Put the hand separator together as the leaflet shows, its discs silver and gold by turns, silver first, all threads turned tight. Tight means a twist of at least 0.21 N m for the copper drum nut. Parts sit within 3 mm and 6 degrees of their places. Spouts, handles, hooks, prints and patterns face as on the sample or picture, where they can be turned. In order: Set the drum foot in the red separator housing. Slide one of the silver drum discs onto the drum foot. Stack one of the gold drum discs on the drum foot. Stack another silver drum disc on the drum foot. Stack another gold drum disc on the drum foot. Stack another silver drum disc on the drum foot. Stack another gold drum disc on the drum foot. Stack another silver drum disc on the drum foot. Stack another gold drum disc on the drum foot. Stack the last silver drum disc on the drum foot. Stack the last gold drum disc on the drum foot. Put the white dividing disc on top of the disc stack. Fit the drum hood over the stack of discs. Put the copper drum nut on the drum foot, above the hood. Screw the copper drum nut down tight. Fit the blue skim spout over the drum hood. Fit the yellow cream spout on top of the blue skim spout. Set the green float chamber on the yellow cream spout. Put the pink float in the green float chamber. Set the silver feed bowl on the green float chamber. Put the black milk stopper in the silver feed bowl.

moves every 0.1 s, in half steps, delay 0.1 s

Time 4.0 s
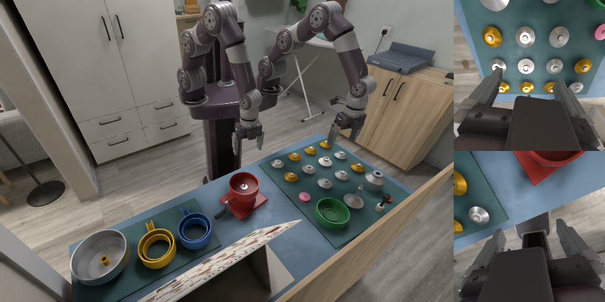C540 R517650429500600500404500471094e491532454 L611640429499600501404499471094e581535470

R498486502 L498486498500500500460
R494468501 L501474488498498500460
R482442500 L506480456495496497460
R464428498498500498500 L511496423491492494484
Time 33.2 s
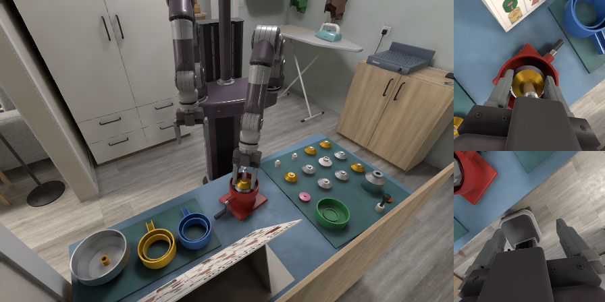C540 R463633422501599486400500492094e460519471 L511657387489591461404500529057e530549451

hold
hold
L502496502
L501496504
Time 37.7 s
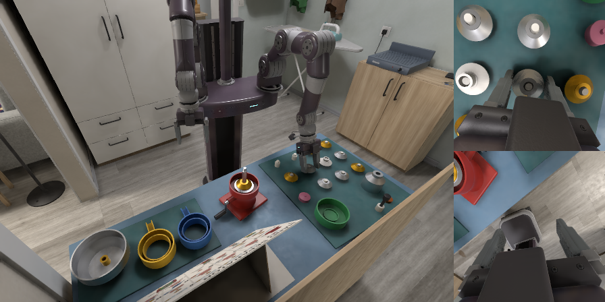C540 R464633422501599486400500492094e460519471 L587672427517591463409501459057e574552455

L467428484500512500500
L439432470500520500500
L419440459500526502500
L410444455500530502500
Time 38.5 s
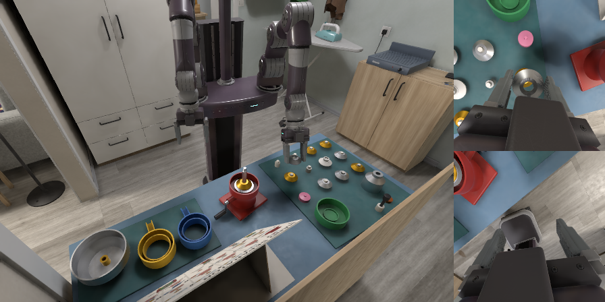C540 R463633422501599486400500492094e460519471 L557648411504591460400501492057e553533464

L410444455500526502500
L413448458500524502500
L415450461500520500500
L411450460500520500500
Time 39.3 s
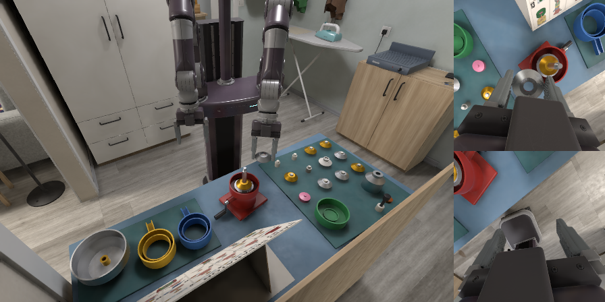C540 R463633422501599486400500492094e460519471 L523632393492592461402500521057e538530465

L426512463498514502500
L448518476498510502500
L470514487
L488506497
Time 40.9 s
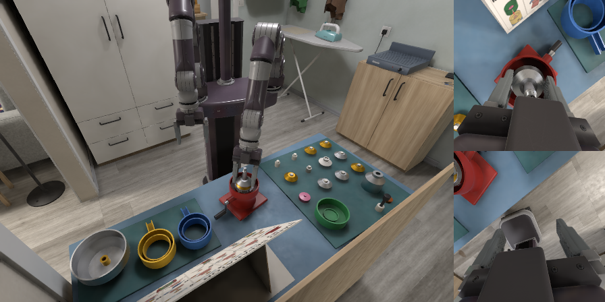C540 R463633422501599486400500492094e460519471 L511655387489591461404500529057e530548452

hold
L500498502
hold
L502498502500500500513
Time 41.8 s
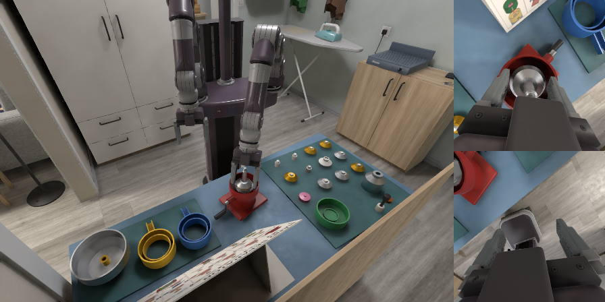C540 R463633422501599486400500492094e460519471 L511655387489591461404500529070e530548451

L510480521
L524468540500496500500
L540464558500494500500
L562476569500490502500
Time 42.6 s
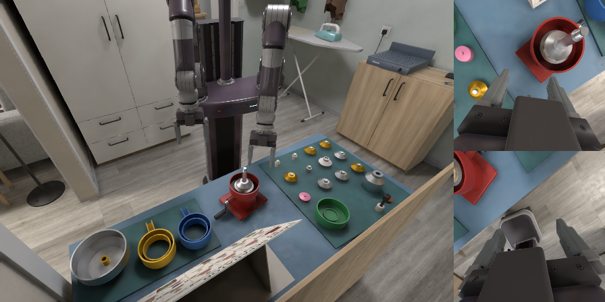C540 R463633422501599486400500492094e460519471 L532651409494591459401500515070e541535462

L597518571502474500500e546494506
L597518571500474500500e548498505
L597520571500472498500e550504507
L597518573500468498500e552506505
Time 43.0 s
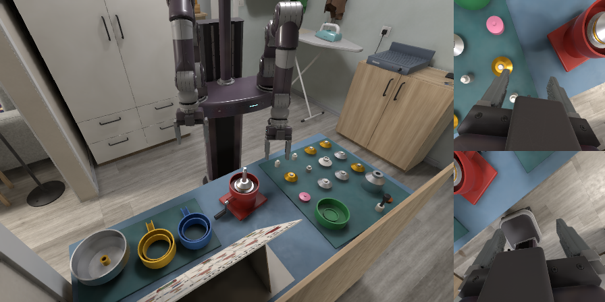C540 R463633422501599486400500492094e460519471 L554655425502591459400500494070e551534463

L597518573500464498500e556508504
L595518570500462498500
L595520572502462498500
L593518570500462498500
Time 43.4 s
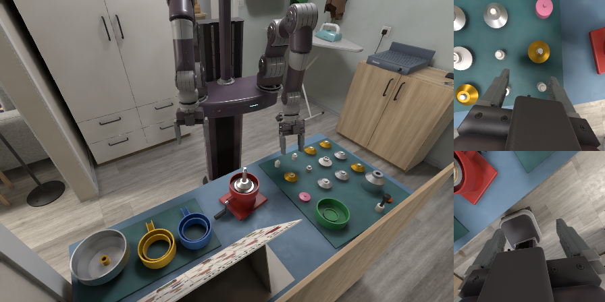C540 R463633422501599486400500492094e460519471 L571658438511591461404499472070e563536465

L589518569500460498500
L586518566500460498500
L584518564500460498500
L580524563500460498500
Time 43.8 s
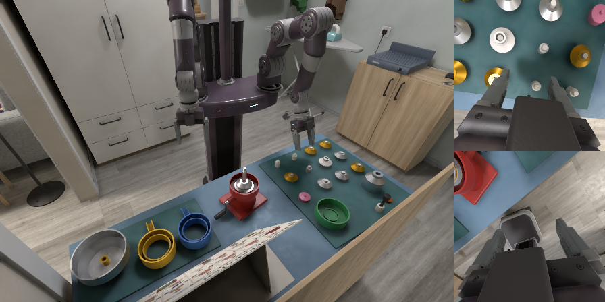C540 R464633422501599486400500492094e460519471 L590663453522591466417499444070e577540469

L573532557502464498500
L551550540502474498500
L528564523500486498500
L510558510
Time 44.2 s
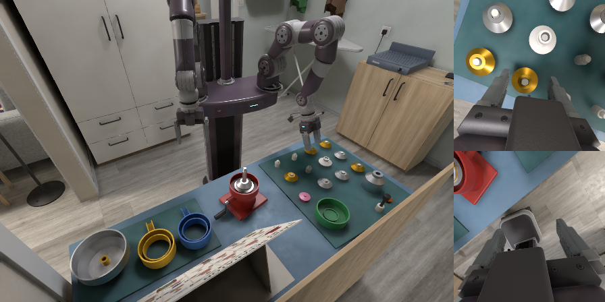C540 R464633422501599486400500492094e460519471 L599672459527591470426500432070e589550470

L501538504
L500518500
hold
hold
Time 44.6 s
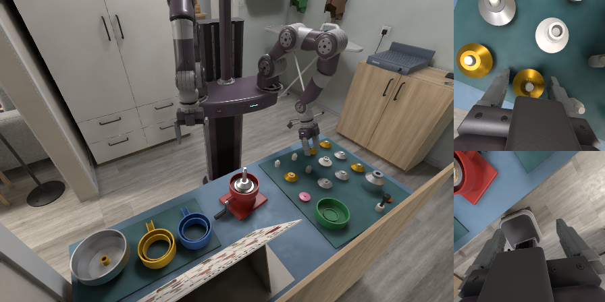C540 R464633422501599486400500492094e460519471 L599677460528591470427500432070e591556468

L500498502
L500498502500500500483
hold
hold
hold
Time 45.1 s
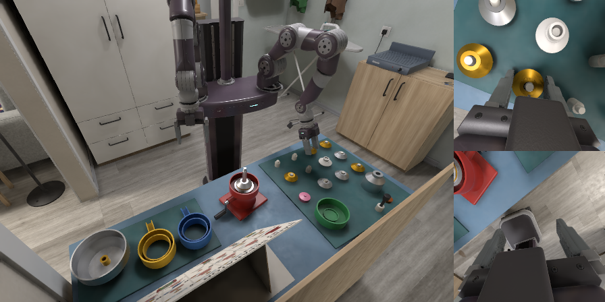C540 R464633422501599486400500492094e460519471 L599677460528591470427500432055e591556468

L500496502
L500486502
L498472500
L489448493500504500500
L477432485500510500500
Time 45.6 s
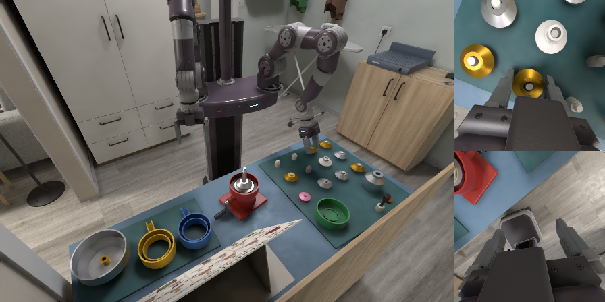C540 R464633422501599486400500492094e460519471 L599674460528591470427500432055e589550470

L455434463500522500500
L434446446500532500500
L424454438500538500500
L420456435500538502500
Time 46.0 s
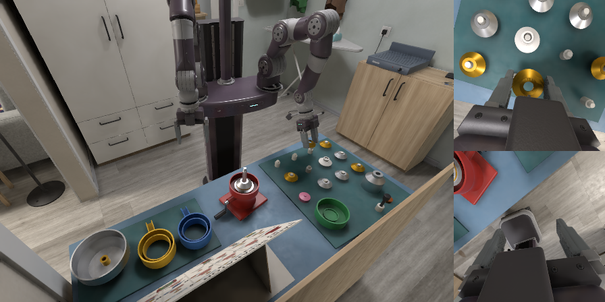C540 R464633422501599486400500492094e460519471 L589661451523591466416501445055e575538470

L416454434500538502500
L416454434500540502500
L415454432500538502500
L415452432500536502500
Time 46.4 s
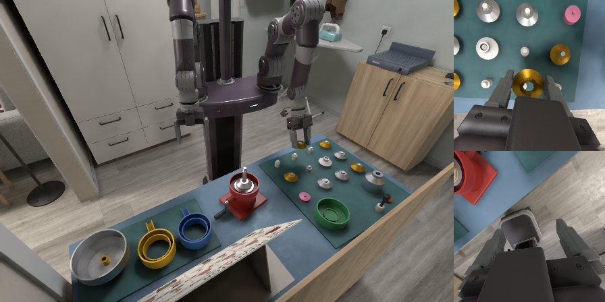C540 R463633422501599486400500492094e460519471 L573652438513591462405501469055e560530471

L415452432500534500500
L417452432498532500500
L414452434500530502500
L418454437500526502500
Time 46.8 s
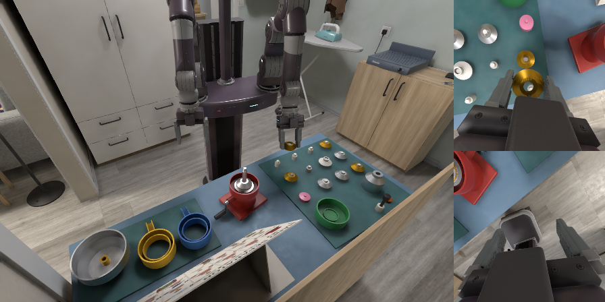C540 R463633422501599486400500492094e460519471 L556643424504591459400501492055e551525474

L435464451500520502500
L451476464498514502500
L459480472498510502500
L462482475500508500500
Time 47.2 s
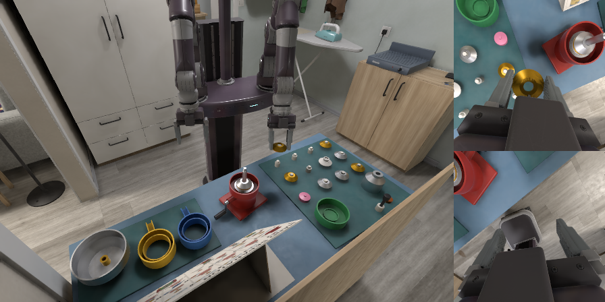C540 R463633422501599486400500492094e460519471 L544636414498591459400500505055e547524474

L464484478500510500500
L452484465500512500500
L432482448500516500500
L416486436500518500500
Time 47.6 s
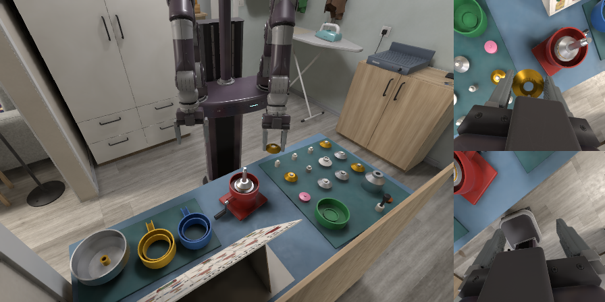C540 R463633422501599486400500492094e460519471 L536633408495592460401500512055e543525471

L411492431498518500500
L414502434498518502500
L423510440500514502500
L441514454500510502500
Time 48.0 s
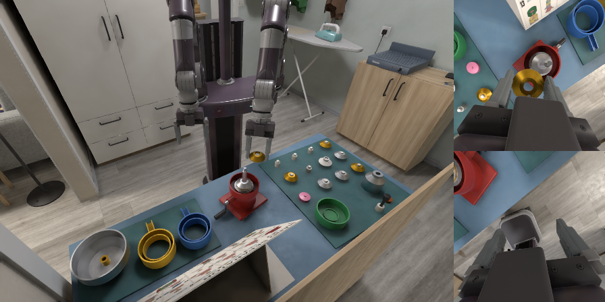C540 R463633422501599486400500492094e460519471 L519633393491592461403500524055e535532463

L461510471498508502500
L479504485
L493500496
hold
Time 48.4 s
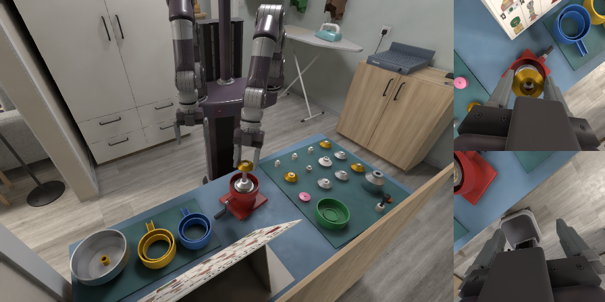C540 R463633422501599486400500492094e460519471 L511635387489591461404500529055e533536460

hold
hold
hold
L502508502
L502520502
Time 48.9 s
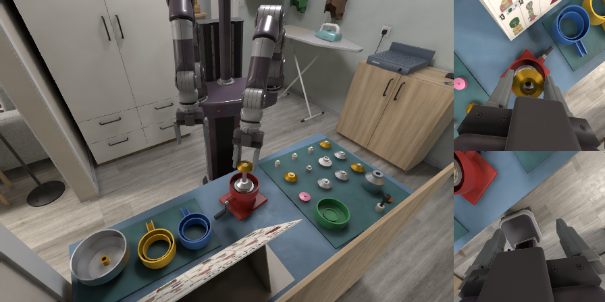C540 R463633422501599486400500492094e460519471 L511635387488591461404500529055e533536459

L502540502
L502558502
L500566502
L500564502
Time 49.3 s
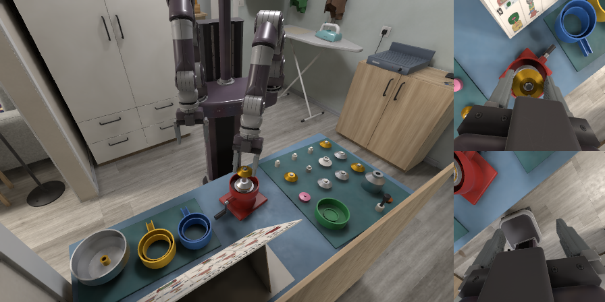C540 R463633422501599486400500492094e460519471 L511647387488591461404500529055e531542455

L501548504
L501530504
L502512502
hold
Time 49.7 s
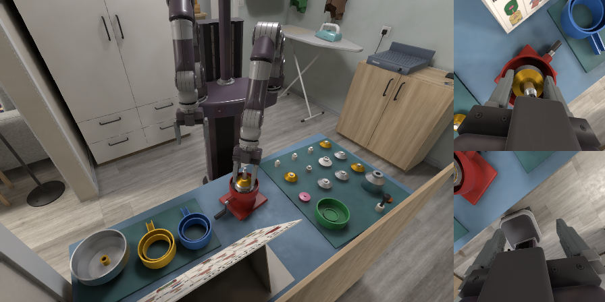C540 R463633422501599486400500492094e460519471 L511654387488591461404500529055e530547452

hold
hold
hold
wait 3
L502500502500500500514
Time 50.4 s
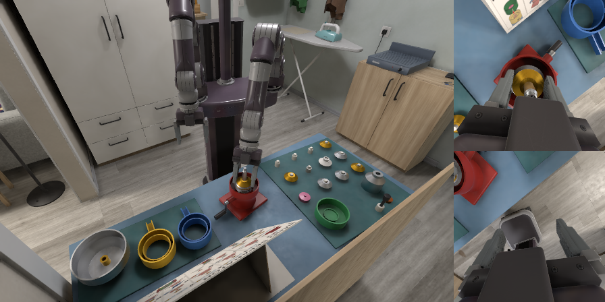C540 R463633422501599486400500492094e460519471 L511654387488591461404500529055e530547452

hold
L502498502
hold
L504494509
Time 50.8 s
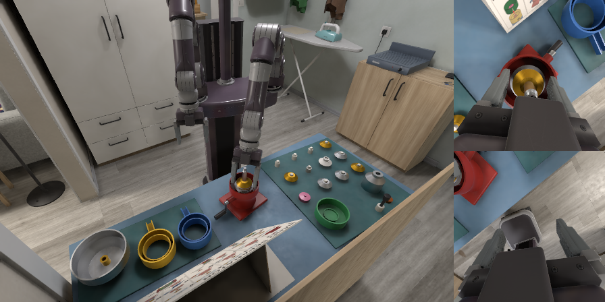C540 R463633422501599486400500492094e460519471 L511655388488591461404500529069e530547452

L508488518
L523482534500498500500
L544478553500494500500
L570484561500486500500
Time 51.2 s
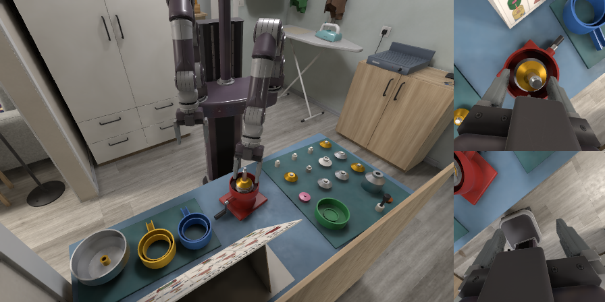C540 R463633422501599486400500492094e460519471 L516652394489591461404500527069e533542455

L593496560500480500500
L607508554500476500500
L612512549500474498500
L614514550502472498500
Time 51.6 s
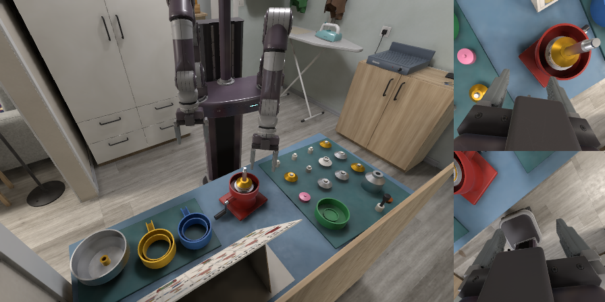C540 R463633422501599486400500492094e460519471 L535652405495591459401500512069e542537459

L615514552502470500500
L615512552500470500500
L615512552500468498500
L615514552500466498500
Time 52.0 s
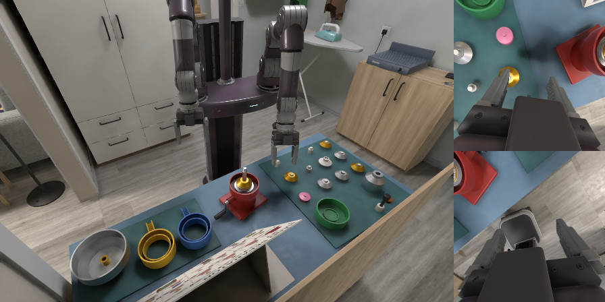C540 R463633422501599486400500492094e460519471 L558655416503591460400499491069e554536461

L613514552500464498500
L613512552500462498500
L613512552500462498500
L613512554500462498500
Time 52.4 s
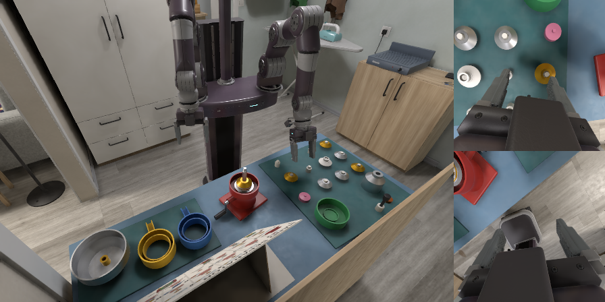C540 R464633422501599486400500492094e460519471 L581658426513591462406499466069e567538464

L613512554500460498500
L615512554500460498500
L615514556500462498500
L613514556500462498500
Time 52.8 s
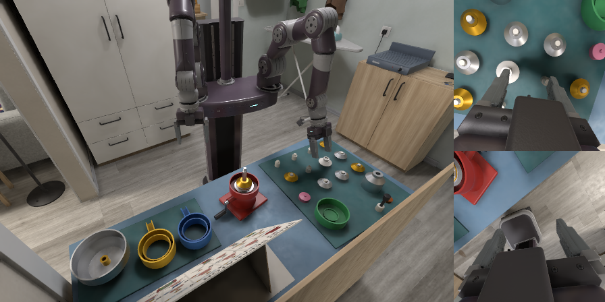C540 R464633422501599486400500492094e460519471 L604661437523592467418499443069e581540469

L611512555500464498500
L609514555500466498500
L605520552500468498500
L585536543500474498500
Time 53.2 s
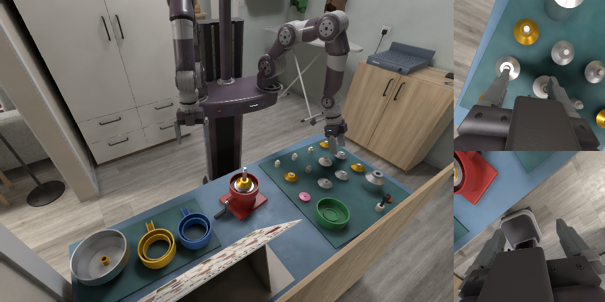C540 R464633422501599486400500492094e460519471 L628665448530592474436499423069e594545475

L554556526500484498500
L526562514500492498500
L509550506
L502530502
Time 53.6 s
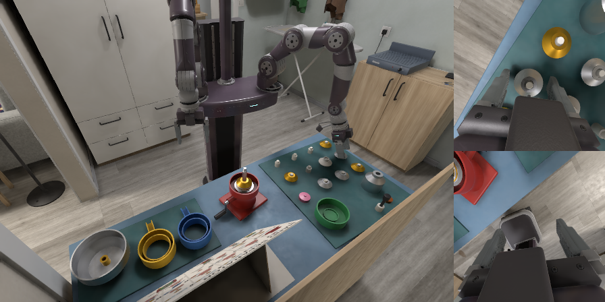C540 R464633422501599486400500492094e460519471 L633677451532592476440500420069e601555474

hold
hold
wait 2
L498498500
L496498499
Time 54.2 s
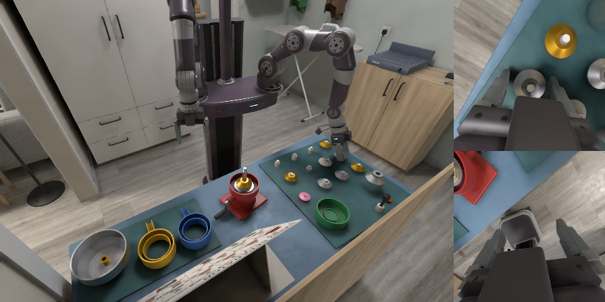C540 R464633422501599486400500492094e460519471 L633677451532591476440500420069e602557474

hold
hold
hold
L500498502500500500483
hold
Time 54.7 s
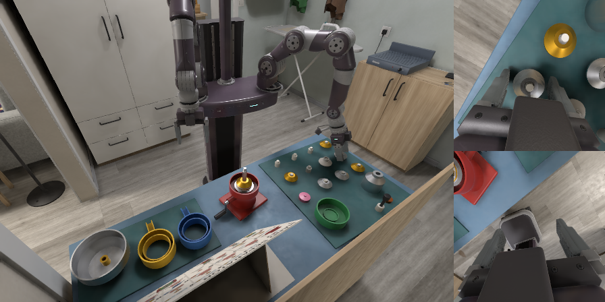C540 R464633422501599486400500492094e460519471 L632677451532591476440500420069e602557474

hold
hold
L498490500
L498476500
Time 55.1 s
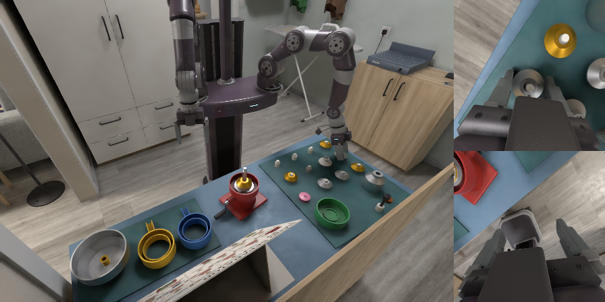C540 R464633422501599486400500492094e460519471 L632677451532591476440500420057e602556474

L490456498500502500500
L477436491500506500500
L452430477500512500500
L423442460500522500500
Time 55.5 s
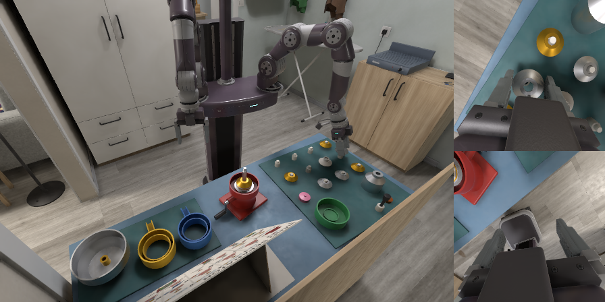C540 R464633422501599486400500492094e460519471 L628666448532591474436500423057e595546475

L405454450500530500500
L397460446500534500500
L395460446500534502500
L395460446500534502500
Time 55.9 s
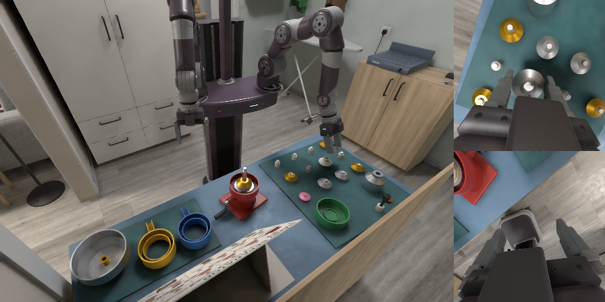C540 R464633422501599486400500492094e460519471 L608657438526591468421501438057e581538472

L395460446500536502500
L393460446500536502500
L393460446500536502500
L393460446500536502500
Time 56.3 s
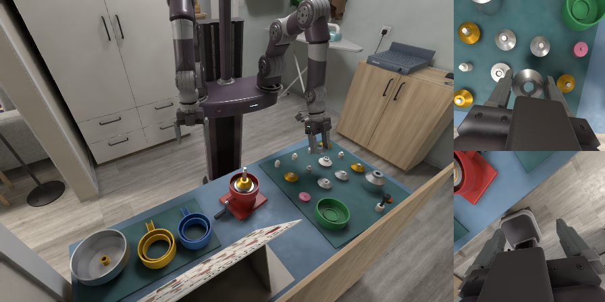C540 R464633422501599486400500492094e460519471 L587649427517591463409501459057e567531471

L393458446498536502500
L393458447498534502500
L391458447500534502500
L391458447500532502500
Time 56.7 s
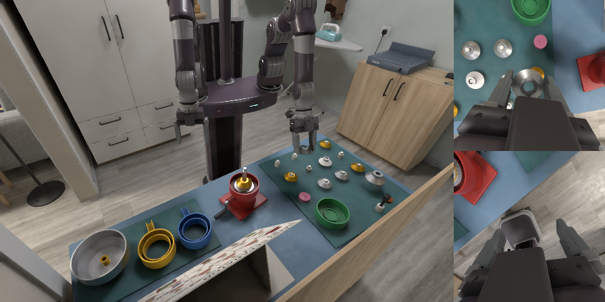C540 R463633422501599486400500492094e460519471 L565640414506591460401500485057e557527472

Re500500498 L389460447500530500500e451496508
L387462448500530500500
L387466448500530500500
L387472448500528502500
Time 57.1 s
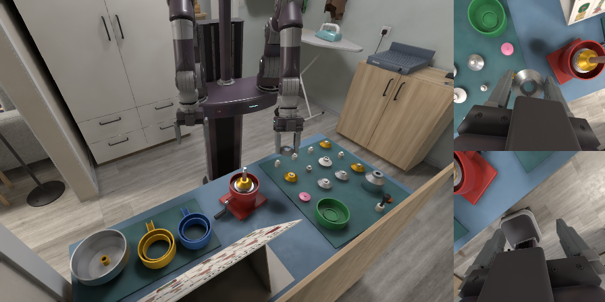C540 R463633422501599486400500492094e460519471 L543633403499592460400501505057e547527472

L389484447500526502500
L389494447500526502500
L394504450500524502500
L402512454498520502500
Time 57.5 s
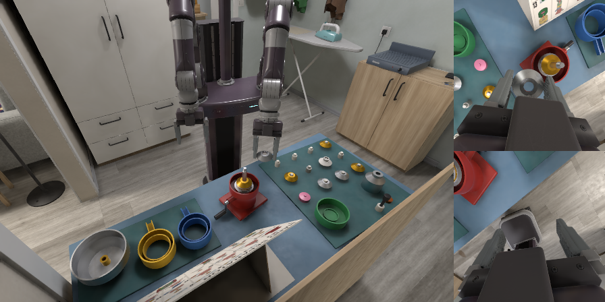C540 R463633422501599486400500492094e460519471 L521632392492592461402501522057e539531466

L420516464498516502500
L446514476498512502500
L470508487
L489502495
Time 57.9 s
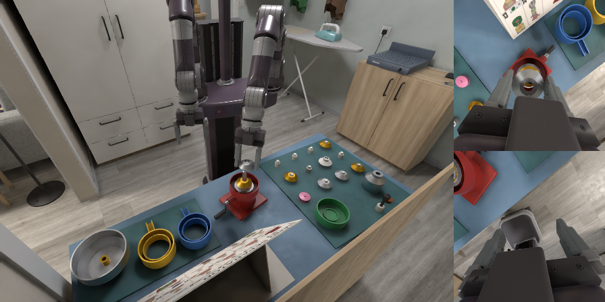C540 R463633422501599486400500492094e460519471 L511635387489591461404500528057e533537461

hold
hold
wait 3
L503498505
hold
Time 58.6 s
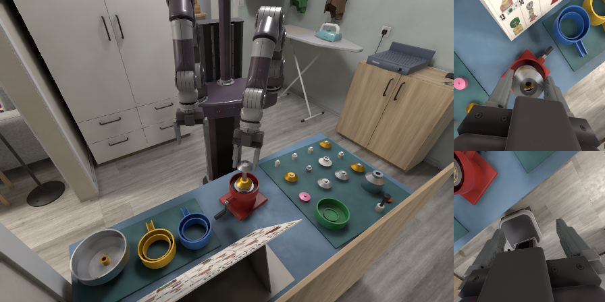C540 R463633422501599486400500492094e460519471 L511635388489591461404500528057e533537461

L502498502
hold
hold
L500512502
L498532502
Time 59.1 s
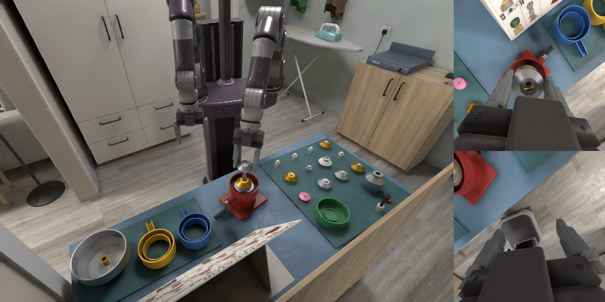C540 R463633422501599486400500492094e460519471 L511636387489591461404500528057e533537460

L498560502
L500578502
L502572502
L502548502
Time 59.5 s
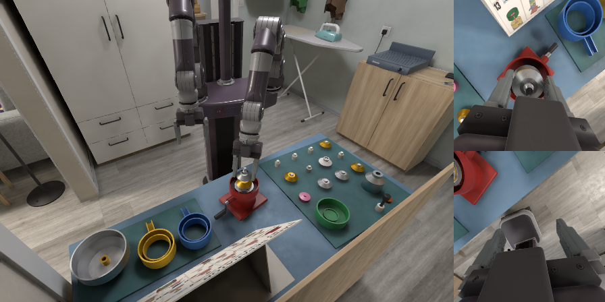C540 R463633422501599486400500492094e460519471 L511651387489591461404500528057e531545454

L502522502
hold
L500498502
hold
L502498502500500500513
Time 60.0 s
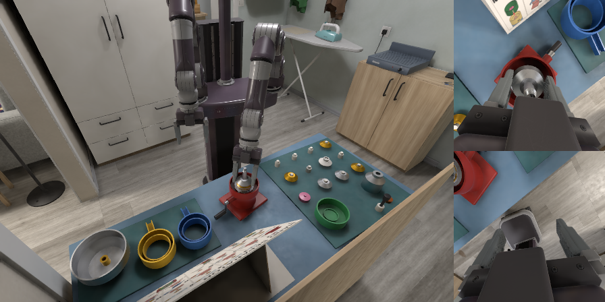C540 R463633422501599486400500492094e460519471 L511653387489591461404500528057e531547453

L502498502
hold
hold
L501498504
L503492513
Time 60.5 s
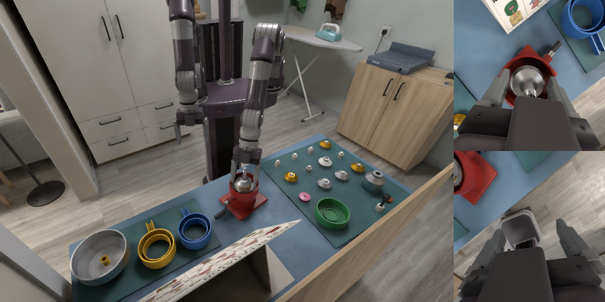C540 R463633422501599486400500492094e460519471 L511653387489591461404500528070e531547453

L511484525
L529478545500498500500
L548480562500494500500
L563490565500488500500
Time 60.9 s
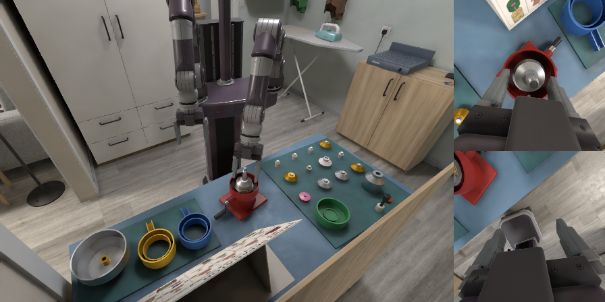C540 R463633422501599486400500492094e460519471 L516650396489591460404500527070e534541458

L572502561502486500500
L583510561502482500500
L592512564500480500500
L598512565500478498500
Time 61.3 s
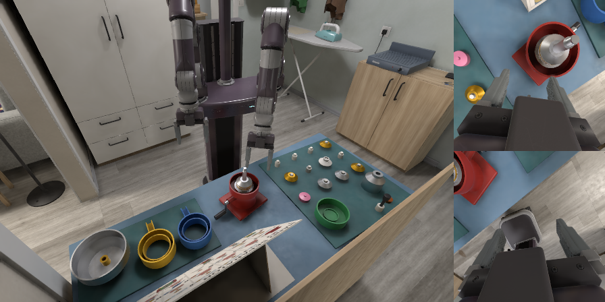C540 R463633422501599486400500492094e460519471 L530651407492591460401499517070e541537464

L600512567500474498500
L599514569500472498500
L599516569500470500500
L602516568502468500500
